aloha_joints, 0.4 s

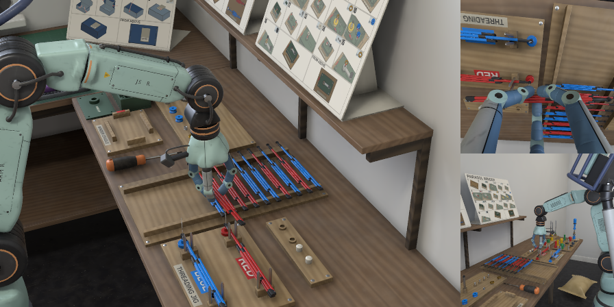R joints 2 -3 102 1 65 -68, 438 -12 108, 4 0 -100, 41 91 2, 14, tips 0 -14 145, 9 3 145, -19 10 146. Torso joints 25. Base. Camera 73 -1149 952, 29 80 -53, 93 -36 -4
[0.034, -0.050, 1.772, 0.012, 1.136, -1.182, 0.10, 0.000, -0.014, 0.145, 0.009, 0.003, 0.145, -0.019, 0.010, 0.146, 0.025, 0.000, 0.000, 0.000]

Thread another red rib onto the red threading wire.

[0.264, 0.009, 1.718, 0.081, 1.119, -1.374, 0.00, 0.000, -0.012, 0.144, 0.004, 0.003, 0.142, -0.011, 0.006, 0.143, 0.025, 0.000, 0.000, 0.000]
